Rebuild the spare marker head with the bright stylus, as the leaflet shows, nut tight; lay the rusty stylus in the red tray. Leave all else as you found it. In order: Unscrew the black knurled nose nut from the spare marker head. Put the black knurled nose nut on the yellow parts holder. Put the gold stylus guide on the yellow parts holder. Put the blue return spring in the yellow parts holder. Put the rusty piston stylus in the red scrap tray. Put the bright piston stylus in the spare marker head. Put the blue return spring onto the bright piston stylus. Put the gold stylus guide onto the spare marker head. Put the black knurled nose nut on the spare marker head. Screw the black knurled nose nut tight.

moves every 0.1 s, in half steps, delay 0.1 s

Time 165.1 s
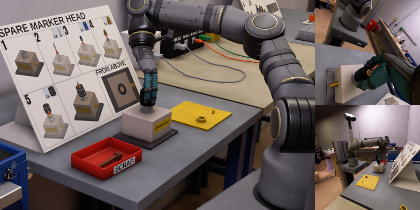C520 R503605548500600500515500401044t513511605i520567606m505567606e567564541

Rt500503500i500497500m500497500
R500498500500502500500t500505500i500495500m500494500
R500500500500506500500t500505500i500495500
R500500500500510500500t500505500i500494500m500494500
R500500500500516500500t500500499i500494500m500494500
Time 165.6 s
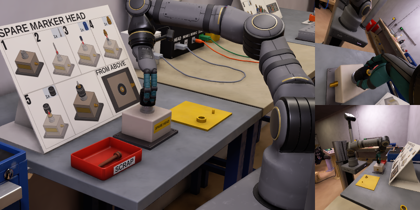C520 R503605548500600500514500401037t513513605i520563606m505563606e567564541

R500498500500532500500i500494500m500494500
R500498500500554500500t501505499i500497499m500498499
R501498503502584501500t501513498i499496499m500496498e575466487
R501498503502606501500t502519497i499494498m500493497
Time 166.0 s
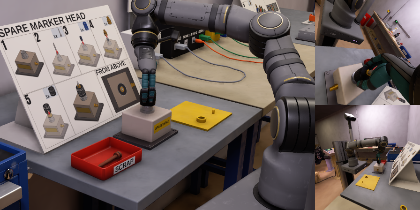C520 R503605548501600500496500400034t512513604i520559606m505559606e571563541

R499498502499620502500t501519496i499492498m500492497
R499498502499626502500i499491498m500491497
R499498502499628502500t502517496
R499498502499628502500e556410398
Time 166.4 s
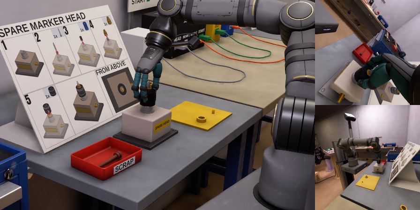C520 R503605548500600500434501425031t512516604i521559605m505560606e587554535

R499498502499626502500
R499496502499626502500
R499496502502626501500
R501498503500626500500e440430347
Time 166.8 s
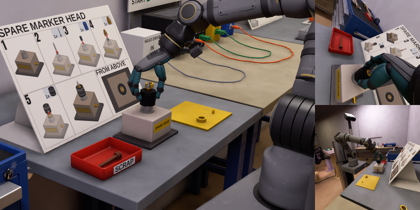C520 R503605548500600500400500492031t512516604i521559605m506560606e594538515

R501500503500616500500e438454374
R501502503499606502500
R502502501500600500500
R502502501500602500500
